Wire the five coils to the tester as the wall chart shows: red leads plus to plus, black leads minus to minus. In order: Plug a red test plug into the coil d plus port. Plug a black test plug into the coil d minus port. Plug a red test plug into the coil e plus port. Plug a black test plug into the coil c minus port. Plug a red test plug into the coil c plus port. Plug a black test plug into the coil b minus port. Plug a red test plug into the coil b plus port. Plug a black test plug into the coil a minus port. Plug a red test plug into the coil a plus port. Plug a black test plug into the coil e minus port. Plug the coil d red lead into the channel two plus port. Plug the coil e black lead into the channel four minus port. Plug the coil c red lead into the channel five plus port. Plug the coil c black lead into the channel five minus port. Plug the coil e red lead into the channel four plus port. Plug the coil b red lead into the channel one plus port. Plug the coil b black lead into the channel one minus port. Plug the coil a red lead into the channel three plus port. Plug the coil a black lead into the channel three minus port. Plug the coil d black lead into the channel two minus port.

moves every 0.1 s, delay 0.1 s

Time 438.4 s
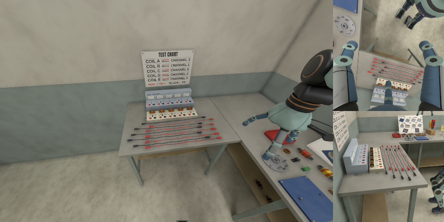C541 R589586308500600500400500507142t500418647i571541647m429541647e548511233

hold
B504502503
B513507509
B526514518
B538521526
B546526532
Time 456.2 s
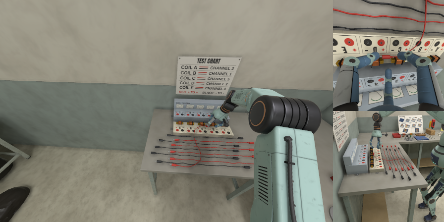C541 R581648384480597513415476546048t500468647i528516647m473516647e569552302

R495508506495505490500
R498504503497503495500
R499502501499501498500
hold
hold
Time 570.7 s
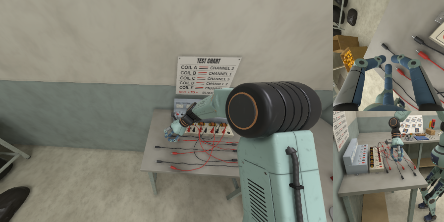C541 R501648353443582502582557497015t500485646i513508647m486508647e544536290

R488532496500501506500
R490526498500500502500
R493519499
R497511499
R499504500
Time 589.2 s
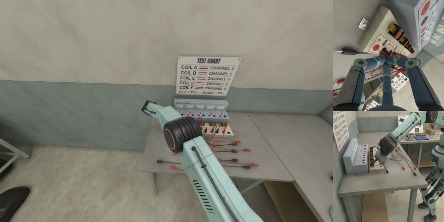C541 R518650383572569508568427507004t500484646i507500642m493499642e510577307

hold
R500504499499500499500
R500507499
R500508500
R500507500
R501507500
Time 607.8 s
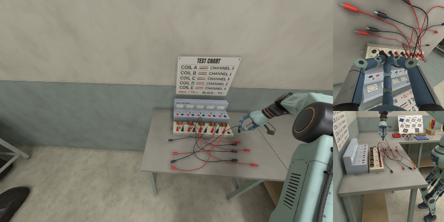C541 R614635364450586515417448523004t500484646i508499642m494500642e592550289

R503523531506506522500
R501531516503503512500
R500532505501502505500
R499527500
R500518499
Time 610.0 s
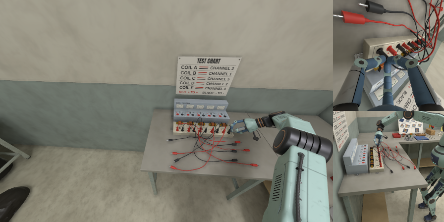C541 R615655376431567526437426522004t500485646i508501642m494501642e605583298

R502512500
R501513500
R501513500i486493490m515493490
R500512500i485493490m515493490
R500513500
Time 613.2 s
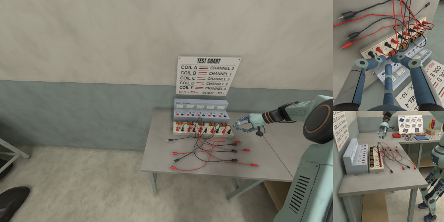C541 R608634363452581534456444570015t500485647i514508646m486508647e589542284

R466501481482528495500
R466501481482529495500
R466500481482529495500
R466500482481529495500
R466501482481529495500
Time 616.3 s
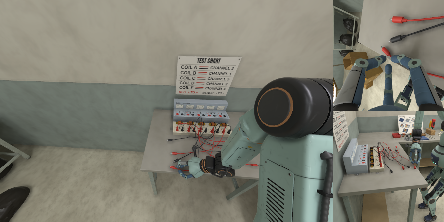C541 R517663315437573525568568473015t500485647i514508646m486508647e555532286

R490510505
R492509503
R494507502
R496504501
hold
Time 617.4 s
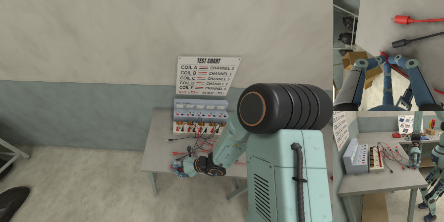C541 R512669317436573524569568475006t500485647i509502644m492502644e552537291

hold
hold
Ri490499495m511499495
Rm510500495
hold
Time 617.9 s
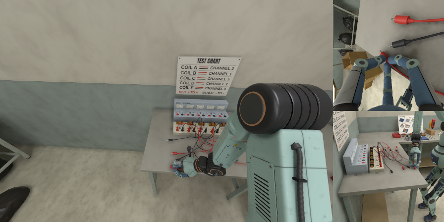C541 R512669317436573524569568475006t500484647i509502643m491502644e552537291

hold
Ri484493489m516493489
hold
hold
Ri486496491m514497491
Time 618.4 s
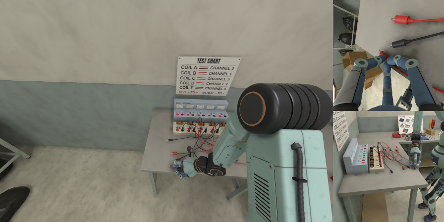C541 R512669317436573524569568475004t500484647i507500642m493500642e552537291

Rt500502499i485497491
hold
hold
hold
hold
R500491500
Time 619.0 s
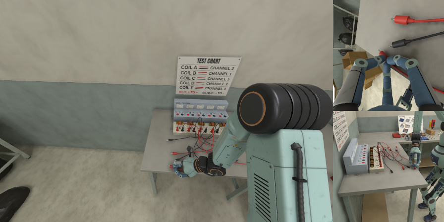C541 R512669317436573524569568475004t500484647i507500642m493500642e552537291

R500479501
R500467501
R501458503500499499500
R503455513499497495500
R506456526499495490500
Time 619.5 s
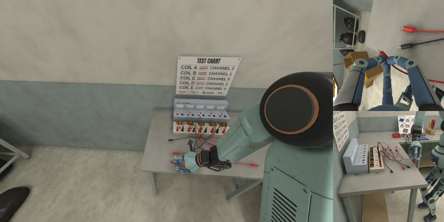C541 R512653318437574523570567475004t500484647i507500642m493500642e551527279

R509465540499493485500
R512472551498491481500
R513478555498490479500
R514479556498490478500
R514480554498490478500
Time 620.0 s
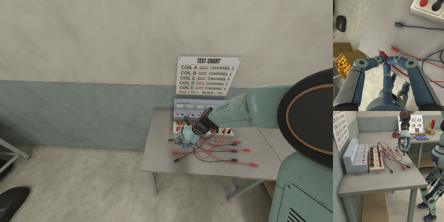C541 R519637341461591512590541486004t500484647i507500642m493500642e548521269

R514480554498490478500
R513481553498490478500
R513481554498490477500
R513483553498490477500
R513486553500489476500
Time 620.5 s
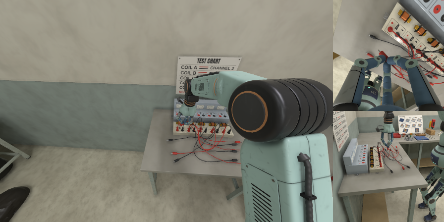C541 R527627368496600504600504501004t500484647i507500642m493500642e542532286

R513490553502488474500
R513495551504487472500
R512501549506486471500
R512505547508485470500
R511510544508485472500
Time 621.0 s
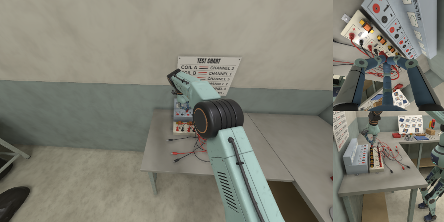C541 R537621399545588515585453522004t500484647i507500642m493500642e532556304

R509515539508487475500
R506525525505491483500
R503532511502495491500
R501531503
R500525500
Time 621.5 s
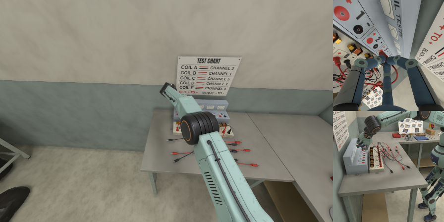C541 R542631413566568530562427529004t500484647i507500642m493500642e525575312

R500513500
R500505500
hold
hold
hold
R501504499500500501500
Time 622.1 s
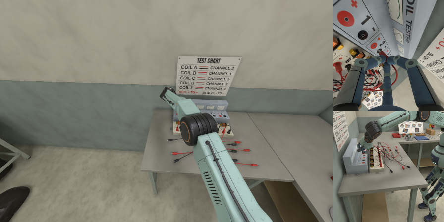C541 R542636413566568531562427529004t500484647i507500642m493500642e525577312

R501508499500500502500
R501510499500500503500
R501510499
R501509499500500502500
R500508500
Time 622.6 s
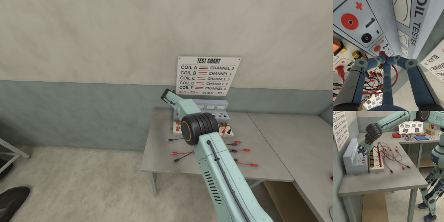C541 R542640413564570531564429529004t500484647i507500642m493500642e525577312

R500507500
R500507500
hold
R500504500500500500500
hold
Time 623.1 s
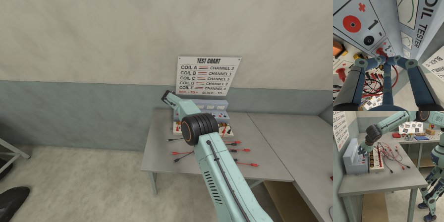C541 R542642413564571531565429529004t500484647i507501642m492501642e526577313

hold
hold
hold
R499504500
R498507500
R498510499
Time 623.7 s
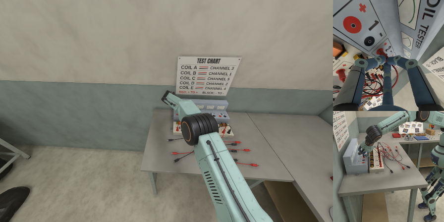C541 R542643413564571531565429528004t500484647i507501642m492501642e526577313

R498512499
R499513499
R500514500i485493490m515493490
R500512500m514493490
R500513500
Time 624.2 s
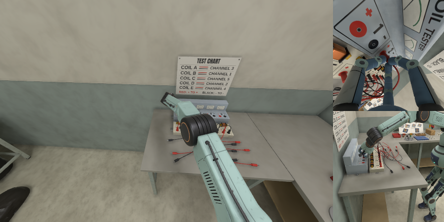C541 R541645413564570532564429528005t500485646i507504643m493504643e525578313

hold
hold
hold
R503508501t500499500i508502504m493502504
R504504501i510502505m492502505
R504501502i510502505m491503505
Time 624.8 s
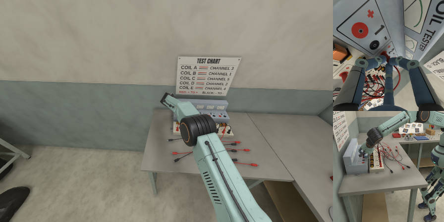C541 R541646413564570532564429528006t500485646i507506643m492506643e525579314

R504495502i507502503m494502503
R502494500i501500500m499500500
R500496500i498500499m502499499
Rt500501500i496499499m503499499
hold
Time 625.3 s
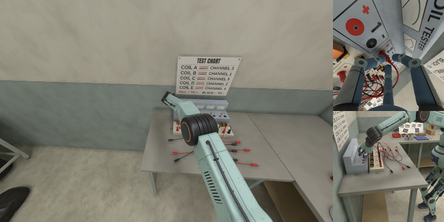C541 R542645413563571531565429529019t500484647i517508648m484508648e526578313

Rt500501500
Rt500501500
R500499500
R497492498
R493484496
R489478494
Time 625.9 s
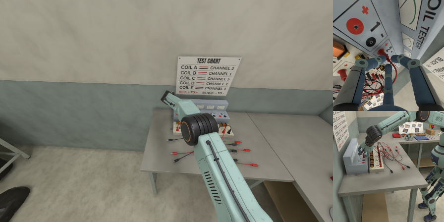C541 R541642412563571531565429529015t500485647i513508647m486508647e525577312

R487473494
R487464493
R489460490499500503500
R493467476494500512500
R496479462489500521500
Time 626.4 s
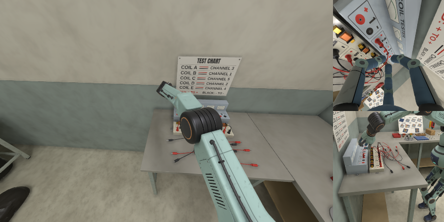C541 R535625408561574530567432530014t500485647i513508647m487508647e524567308

R499490453486500527500
R500499450484500530500
R500503450483499531500
R500506450484499531500
R500512449484500531500
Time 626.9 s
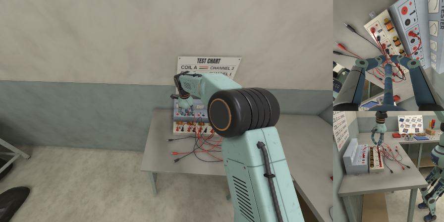C541 R532623382516598509589482543014t500485647i513508647m487508647e537542295

R500519447484500531500
R500527448484500530500
R500533449485500528500
R500537451486500526500
R499540452487499524500
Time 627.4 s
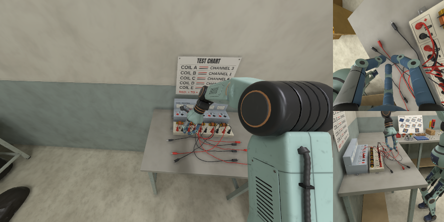C541 R529636353464592483582540540014t500485647i513508647m487508647e550535289

R498541458489499520500
R496541464491500517500
R493537476494500510500
R491532487497500504500
R491526493
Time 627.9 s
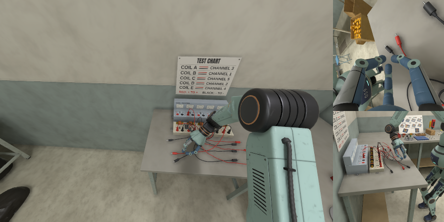C541 R526656335439574470566568533014t500485647i513508647m487508647e557543297

R493520495
R497511497
hold
hold
R500500500
hold
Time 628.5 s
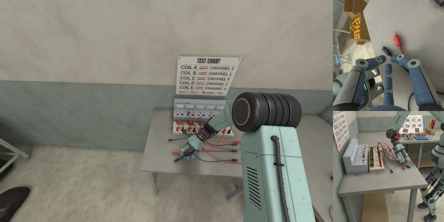C541 R524663333439573470566568532014t500485647i513508647m487508647e556548300

hold
R495504499
R491509497
R490511496
R491510496
R492509496
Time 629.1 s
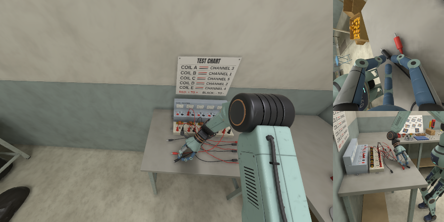C541 R520666332439573470566568532014t500485647i513508647m487508647e555549302

R494507497
R496504498
hold
Ri501501500
R500501500
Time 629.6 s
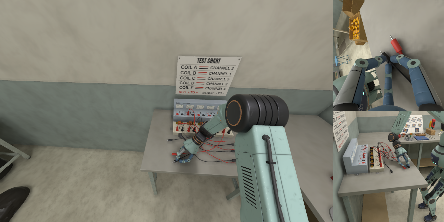C541 R518669331439573470566568532013t500485647i513507647m487507647e553550303

Ri491495498m509495498
Ri484491490m516491490
hold
Ri489496492m512496492
Ri489500494m511500494
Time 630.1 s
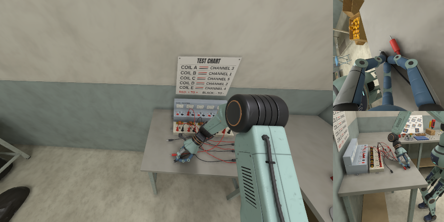C541 R518669331439573470566568532006t500484647i509501644m491501644e553550303

hold
hold
hold
Rm511499495
hold
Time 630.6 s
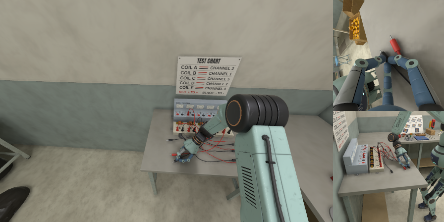C541 R518669331439573470566568532006t500485647i509502644m491502644e553550303

hold
Ri485494490m516494490
Ri484493489m516493489
hold
Ri484496490m515496490
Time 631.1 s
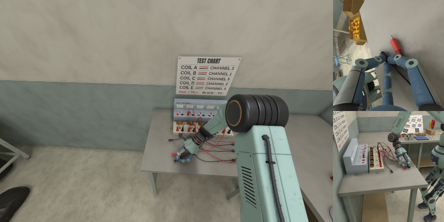C541 R518669331439573470566568532006t500484647i508500643m491501644e553550303

hold
Ri486498492
hold
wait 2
R500491500
R500481500
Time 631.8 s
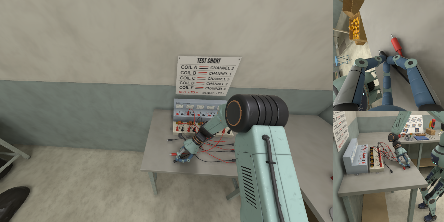C541 R518669331439573470566568532004t500484647i507499642m493499643e553550303

R500469500
R501461502500501500500
R507456508502500497500
R515457516504500493500
R524466526505500488500
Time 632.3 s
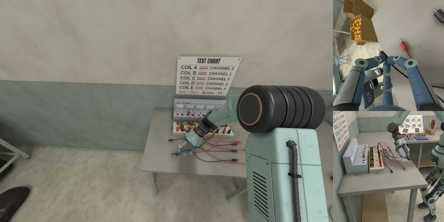C541 R520649333441576472568565534004t500484647i507500643m493499643e553539294

R530474534507501484500
R534480538508501482500
R535482539509501481500
R535483539509501481500
R534483539509500481500
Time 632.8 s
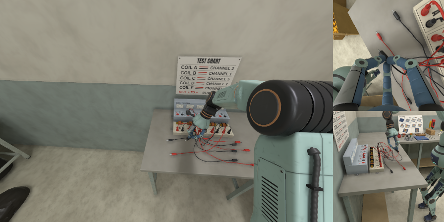C541 R538637352467593485585536539004t500484647i507500643m493500643e553534288

R535483539509500480500
R535483539509501480500
R535484540510501480500
R535486540510500480500
R534489539510500480500
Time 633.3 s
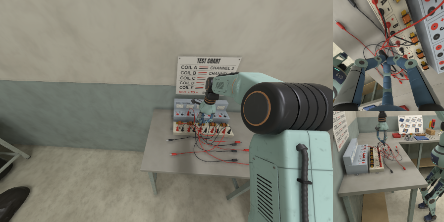C541 R559628373502600500591498540004t500484647i506500642m493500642e553536290

R535492539510501479500
R534497539510501478500
R533501539510501477500
R533503539510500476500
R533505537510500476500
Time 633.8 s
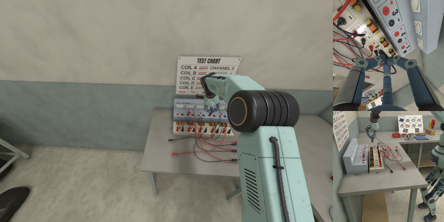C541 R579624394540590516583456535004t500484647i506500642m493500642e552545299

R531511535510500478500
R527517531509500481500
R517525520506500487500
R507530509503500493500
R501528503
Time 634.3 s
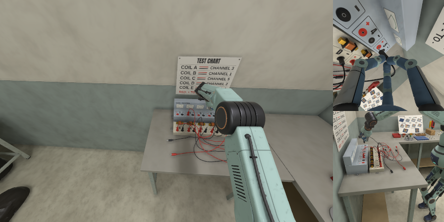C541 R594631409566570526565429526004t500484647i506500642m493500642e551561309

R500522501
R500513500
hold
hold
hold
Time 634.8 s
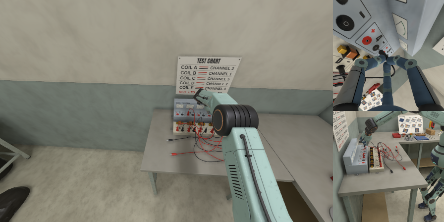C541 R594639409567569527564428526004t500484647i506500642m493500642e550565311

hold
hold
R499501500498500501500
R499502499497500502500
R500504500498500502500
R500506500
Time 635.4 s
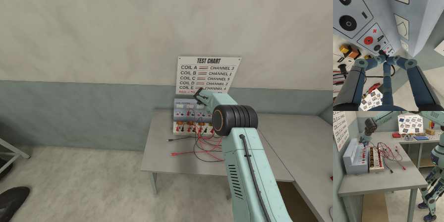C541 R594639409566571525565430528004t500484647i506500642m493500642e551566312

R500506500
R500506500
hold
hold
hold
